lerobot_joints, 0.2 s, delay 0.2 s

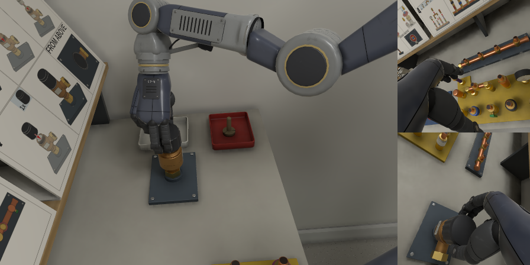R joints 39 59 19 34 8 -101 -111, 485 -523 138, -8 -16 -98, 45 88 -18, 49, tips 15 15 124, 24 79 125, 6 79 125, -10 43 56, -22 42 51. L joints -71 35 31 104 -40 -98 21, 425 -52 263, 0 0 -100, -100 0 0, 96, tips 15 12 123, 21 -106 124, 4 -106 125, -13 -107 122, -28 -104 102. Torso joints 672. Base. Camera 582 4 591, -23 -73 -65, -94 35 -6
{"right_j1.pos": 39.5, "right_j2.pos": 58.6, "right_j3.pos": 19.5, "right_j4.pos": 33.9, "right_j5.pos": 8.5, "right_j6.pos": -101.0, "right_j7.pos": -110.5, "right_grip.pos": 51, "right_thumb_x.pos": 15.3, "right_thumb_y.pos": 14.6, "right_thumb_z.pos": 124.4, "right_index_x.pos": 24.1, "right_index_y.pos": 79.0, "right_index_z.pos": 125.2, "right_middle_x.pos": 6.2, "right_middle_y.pos": 78.8, "right_middle_z.pos": 125.2, "right_ring_x.pos": -10.0, "right_ring_y.pos": 43.0, "right_ring_z.pos": 55.9, "right_little_x.pos": -21.9, "right_little_y.pos": 42.2, "right_little_z.pos": 50.7, "left_j1.pos": -71.0, "left_j2.pos": 34.6, "left_j3.pos": 30.8, "left_j4.pos": 104.0, "left_j5.pos": -40.2, "left_j6.pos": -98.4, "left_j7.pos": 21.1, "left_grip.pos": 100, "left_thumb_x.pos": 15.0, "left_thumb_y.pos": 12.0, "left_thumb_z.pos": 123.1, "left_index_x.pos": 21.1, "left_index_y.pos": -105.7, "left_index_z.pos": 124.2, "left_middle_x.pos": 4.0, "left_middle_y.pos": -106.2, "left_middle_z.pos": 125.3, "left_ring_x.pos": -12.6, "left_ring_y.pos": -106.9, "left_ring_z.pos": 121.5, "left_little_x.pos": -28.2, "left_little_y.pos": -104.4, "left_little_z.pos": 102.2, "t1.pos": 672.4, "forward.pos": 0.0, "left.pos": 0.0, "turn_left.pos": 0.0}

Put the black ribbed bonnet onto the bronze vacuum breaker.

{"right_j1.pos": 39.6, "right_j2.pos": 58.0, "right_j3.pos": 19.4, "right_j4.pos": 32.7, "right_j5.pos": 8.6, "right_j6.pos": -99.2, "right_j7.pos": -111.1, "right_grip.pos": 36, "right_thumb_x.pos": 17.2, "right_thumb_y.pos": 46.5, "right_thumb_z.pos": 116.3, "right_index_x.pos": 22.5, "right_index_y.pos": 61.8, "right_index_z.pos": 122.1, "right_middle_x.pos": 5.9, "right_middle_y.pos": 60.5, "right_middle_z.pos": 120.2, "right_ring_x.pos": -10.2, "right_ring_y.pos": 43.2, "right_ring_z.pos": 55.8, "right_little_x.pos": -21.2, "right_little_y.pos": 41.3, "right_little_z.pos": 51.3, "left_j1.pos": -70.9, "left_j2.pos": 34.6, "left_j3.pos": 30.8, "left_j4.pos": 104.0, "left_j5.pos": -40.2, "left_j6.pos": -98.4, "left_j7.pos": 21.1, "left_grip.pos": 100, "left_thumb_x.pos": 15.0, "left_thumb_y.pos": 12.0, "left_thumb_z.pos": 123.1, "left_index_x.pos": 21.1, "left_index_y.pos": -105.7, "left_index_z.pos": 124.2, "left_middle_x.pos": 4.0, "left_middle_y.pos": -106.2, "left_middle_z.pos": 125.3, "left_ring_x.pos": -12.5, "left_ring_y.pos": -106.9, "left_ring_z.pos": 121.5, "left_little_x.pos": -28.2, "left_little_y.pos": -104.4, "left_little_z.pos": 102.2, "t1.pos": 672.4, "forward.pos": 0.1, "left.pos": 0.0, "turn_left.pos": 0.0}
